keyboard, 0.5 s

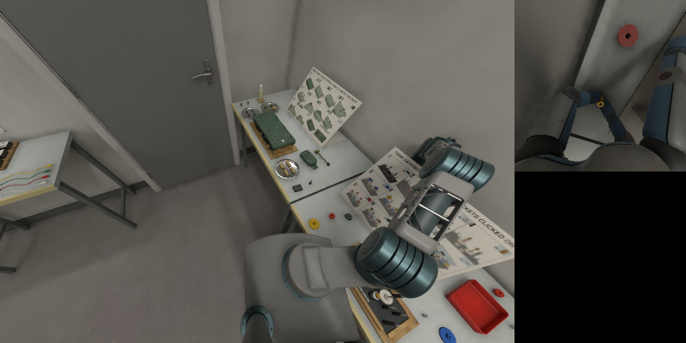R 657 736 437, 0 100 0, -100 0 -5, 7, tips 0 -13 158, 124 0 138, 0 13 158, -124 0 139. Base. Camera 754, 0 82 58, 100 0 0

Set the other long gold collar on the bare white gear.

> r28 x7 thumb 0 4 -1 index -11 0 9 middle 0 -4 -2 ring 11 0 9
